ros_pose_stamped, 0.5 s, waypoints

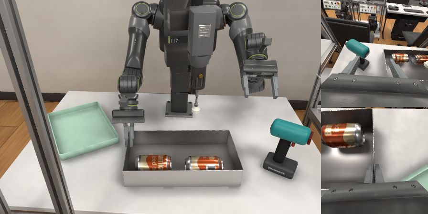R 747 -199 42, 53 5 -85, 12 -99 2, 4. L 690 235 226, 85 0 -53, 0 -100 1, 80. Camera 1482 -18 657, -85 -8 -53, -8 100 -1
right_pose: {position: {x: 0.7466, y: -0.1992, z: 0.0419}, orientation: {x: -0.959, y: -0.062, z: -0.278, w: 0.008}}
right_gripper: {position: 0.0040}
left_pose: {position: {x: 0.6895, y: 0.2354, z: 0.2255}, orientation: {x: 0.874, y: 0.002, z: 0.486, w: 0.003}}
left_gripper: {position: 0.0798}

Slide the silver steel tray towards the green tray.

right_pose: {position: {x: 0.7000, y: -0.2095, z: 0.0432}, orientation: {x: -0.954, y: -0.120, z: -0.272, w: 0.037}}
right_gripper: {position: 0.0000}
left_pose: {position: {x: 0.6889, y: 0.2350, z: 0.2259}, orientation: {x: 0.874, y: 0.002, z: 0.486, w: 0.003}}
